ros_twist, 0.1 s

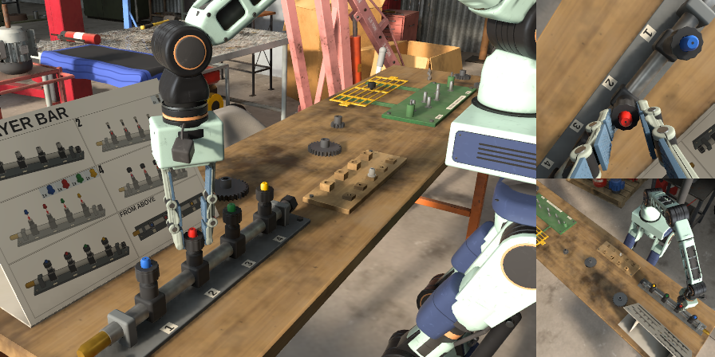R 376 516 108, 0 0 -100, 60 80 0, 31. Base. Camera -116 1066 528, 49 -77 -41, -84 -54 1

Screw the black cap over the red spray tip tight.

twist: {linear: {x: 0.000, y: 0.000, z: 0.000}, angular: {x: 0.00, y: 0.00, z: 0.00}}
gripper: {position: 0.019}
cmd_vel: {linear: {x: 0.000, y: 0.000}, angular: {z: 0.00}}
